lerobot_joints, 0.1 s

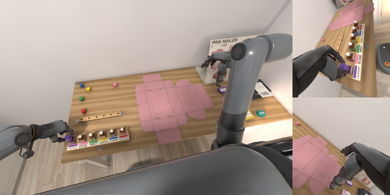R joints 6 15 23 138 25 -111 -3, 436 -382 321, 0 0 -100, 100 0 0, 96, tips 17 -13 122, 29 106 123, 6 107 125, -18 107 121. L joints -17 87 -20 124 86 -33 -29, 376 337 94, -9 4 -100, -62 78 9, 9, tips 16 -28 123, 25 -63 125, 6 -45 64, -14 -43 56. Torso joints 771. Base. Camera 119 -16 713, 54 -12 -83, -21 -98 0
{"right_j1.pos": 6.2, "right_j2.pos": 15.4, "right_j3.pos": 23.5, "right_j4.pos": 138.1, "right_j5.pos": 25.2, "right_j6.pos": -110.9, "right_j7.pos": -2.6, "right_grip.pos": 100, "right_thumb_x.pos": 16.9, "right_thumb_y.pos": -12.7, "right_thumb_z.pos": 121.9, "right_index_x.pos": 29.1, "right_index_y.pos": 106.0, "right_index_z.pos": 123.5, "right_middle_x.pos": 5.6, "right_middle_y.pos": 107.0, "right_middle_z.pos": 124.6, "right_ring_x.pos": -18.0, "right_ring_y.pos": 106.8, "right_ring_z.pos": 121.1, "left_j1.pos": -16.8, "left_j2.pos": 87.4, "left_j3.pos": -20.4, "left_j4.pos": 123.7, "left_j5.pos": 85.8, "left_j6.pos": -32.6, "left_j7.pos": -29.5, "left_grip.pos": 10, "left_thumb_x.pos": 16.4, "left_thumb_y.pos": -28.2, "left_thumb_z.pos": 123.3, "left_index_x.pos": 25.0, "left_index_y.pos": -63.5, "left_index_z.pos": 124.8, "left_middle_x.pos": 5.6, "left_middle_y.pos": -44.6, "left_middle_z.pos": 63.5, "left_ring_x.pos": -13.6, "left_ring_y.pos": -42.9, "left_ring_z.pos": 56.1, "t1.pos": 770.6, "forward.pos": 0.0, "left.pos": 0.0, "turn_left.pos": 0.0}

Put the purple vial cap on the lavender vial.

{"right_j1.pos": 6.2, "right_j2.pos": 15.4, "right_j3.pos": 23.4, "right_j4.pos": 138.1, "right_j5.pos": 25.2, "right_j6.pos": -111.0, "right_j7.pos": -2.5, "right_grip.pos": 100, "right_thumb_x.pos": 16.8, "right_thumb_y.pos": -12.7, "right_thumb_z.pos": 121.9, "right_index_x.pos": 29.1, "right_index_y.pos": 105.9, "right_index_z.pos": 123.5, "right_middle_x.pos": 5.6, "right_middle_y.pos": 107.0, "right_middle_z.pos": 124.6, "right_ring_x.pos": -18.0, "right_ring_y.pos": 106.8, "right_ring_z.pos": 121.1, "left_j1.pos": -8.4, "left_j2.pos": 83.5, "left_j3.pos": -22.2, "left_j4.pos": 118.1, "left_j5.pos": 99.7, "left_j6.pos": -47.1, "left_j7.pos": -56.8, "left_grip.pos": 0, "left_thumb_x.pos": 20.8, "left_thumb_y.pos": -45.8, "left_thumb_z.pos": 117.9, "left_index_x.pos": 23.0, "left_index_y.pos": -45.0, "left_index_z.pos": 117.9, "left_middle_x.pos": 5.6, "left_middle_y.pos": -44.1, "left_middle_z.pos": 64.2, "left_ring_x.pos": -13.5, "left_ring_y.pos": -43.0, "left_ring_z.pos": 56.0, "t1.pos": 770.5, "forward.pos": 0.0, "left.pos": 0.0, "turn_left.pos": 0.0}
